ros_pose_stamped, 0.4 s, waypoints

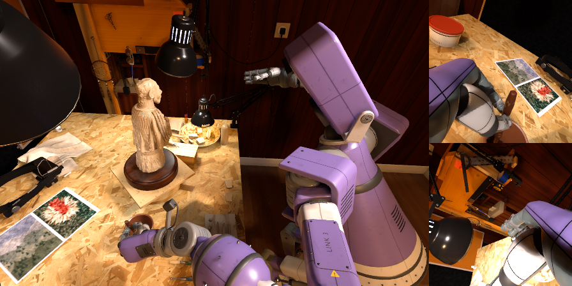R 459 -23 1212, 57 82 -9, 76 -57 -32, 96, tips 15 -12 123, 21 106 124, 4 106 125, -13 107 122. L 358 552 972, 81 -18 -56, -13 -98 12, 0, tips 16 -36 124, 16 -57 126, 6 -44 66, -10 -42 58. Camera -9 615 1550, 54 -54 -65, -68 -73 4
right_pose: {position: {x: 0.4587, y: -0.0227, z: 1.2124}, orientation: {x: -0.702, y: -0.232, z: -0.538, w: 0.404}}
right_gripper: {position: 0.0960}
right_thumb: {thumb_x: 0.0149, thumb_y: -0.0120, thumb_z: 0.1231}
right_index: {index_x: 0.0211, index_y: 0.1056, index_z: 0.1242}
right_middle: {middle_x: 0.0039, middle_y: 0.1063, middle_z: 0.1253}
right_ring: {ring_x: -0.0126, ring_y: 0.1067, ring_z: 0.1216}
left_pose: {position: {x: 0.3581, y: 0.5517, z: 0.9720}, orientation: {x: 0.884, y: -0.029, z: 0.459, w: 0.085}}
left_gripper: {position: 0.0000}
left_thumb: {thumb_x: 0.0155, thumb_y: -0.0360, thumb_z: 0.1244}
left_index: {index_x: 0.0161, index_y: -0.0570, index_z: 0.1265}
left_middle: {middle_x: 0.0065, middle_y: -0.0441, middle_z: 0.0658}
left_ring: {ring_x: -0.0100, ring_y: -0.0420, ring_z: 0.0583}

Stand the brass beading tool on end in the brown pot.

right_pose: {position: {x: 0.4587, y: -0.0225, z: 1.2125}, orientation: {x: -0.702, y: -0.232, z: -0.539, w: 0.404}}
left_pose: {position: {x: 0.3584, y: 0.5509, z: 0.9417}, orientation: {x: 0.884, y: -0.028, z: 0.458, w: 0.085}}
left_gripper: {position: 0.0003}
left_thumb: {thumb_x: 0.0160, thumb_y: -0.0429, thumb_z: 0.1223}
left_index: {index_x: 0.0167, index_y: -0.0499, index_z: 0.1241}
left_middle: {middle_x: 0.0065, middle_y: -0.0451, middle_z: 0.0640}
left_ring: {ring_x: -0.0100, ring_y: -0.0430, ring_z: 0.0568}
